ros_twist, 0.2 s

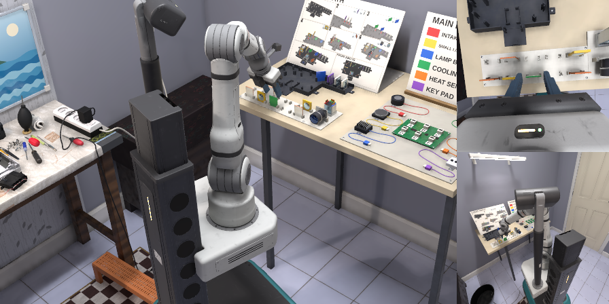R 422 272 867, 40 11 -91, 25 -97 -1, 44. Base. Camera -692 -1308 1968, 41 71 -57, 84 -54 -7

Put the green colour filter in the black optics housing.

twist: {linear: {x: 0.002, y: -0.001, z: -0.028}, angular: {x: 0.00, y: 0.00, z: 0.00}}
gripper: {position: 0.044}
cmd_vel: {linear: {x: 0.000, y: 0.000}, angular: {z: 0.00}}
